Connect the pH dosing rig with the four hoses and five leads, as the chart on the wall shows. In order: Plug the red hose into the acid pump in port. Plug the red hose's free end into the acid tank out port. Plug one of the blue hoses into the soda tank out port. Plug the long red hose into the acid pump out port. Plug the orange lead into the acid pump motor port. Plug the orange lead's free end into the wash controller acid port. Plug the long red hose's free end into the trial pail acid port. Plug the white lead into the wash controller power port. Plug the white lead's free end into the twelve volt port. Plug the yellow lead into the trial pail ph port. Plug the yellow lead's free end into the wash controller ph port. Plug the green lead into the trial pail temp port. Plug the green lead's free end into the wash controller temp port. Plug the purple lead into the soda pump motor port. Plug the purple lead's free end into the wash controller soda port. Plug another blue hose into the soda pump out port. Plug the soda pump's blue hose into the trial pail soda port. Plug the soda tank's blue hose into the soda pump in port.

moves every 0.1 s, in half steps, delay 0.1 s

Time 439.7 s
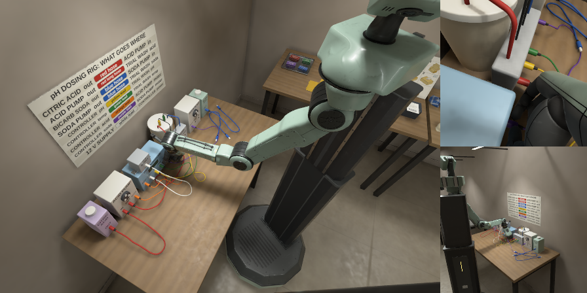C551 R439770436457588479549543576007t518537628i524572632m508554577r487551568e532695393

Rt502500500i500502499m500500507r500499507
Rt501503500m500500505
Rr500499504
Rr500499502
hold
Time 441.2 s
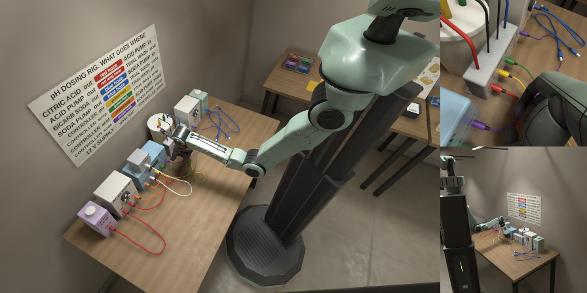C551 R454759435460589477544541580011t522535629i523578630m508552589r487548580e545703389

R555498501510442491500
R562500500512436490500
R562500500514432490500
R560500499514432492500
R558500498515434493500
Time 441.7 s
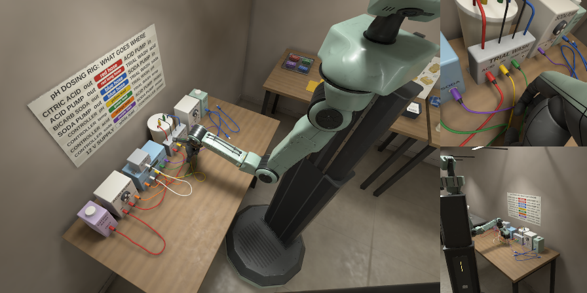C551 R470759435484594470495529595011t522534629i523578630m508552589r487548580e560708385

R558502500517436496500
R558500500516438497500
R556500498515440499500
R554500499515442501500
R551502500514446503500
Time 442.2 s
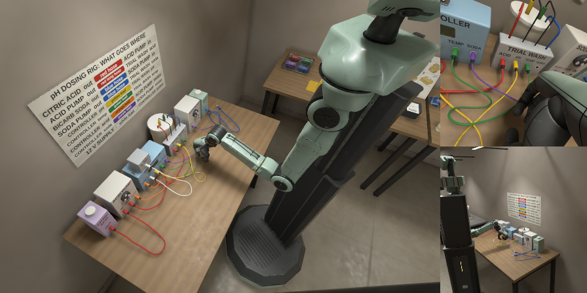C551 R487759435502598481441517579011t522534629i523578630m508552589r487548580e577711378

R548502499514448503500
R544500497511452504500
R539500499509458503500
R523502500506476502500
R506500500502492501500
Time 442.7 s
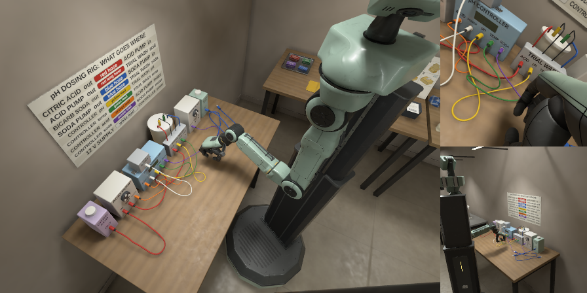C551 R499759435504600494412507548011t522534629i523578630m508552589r487548580e587711370

R500500500
hold
hold
B496500495
B489500486
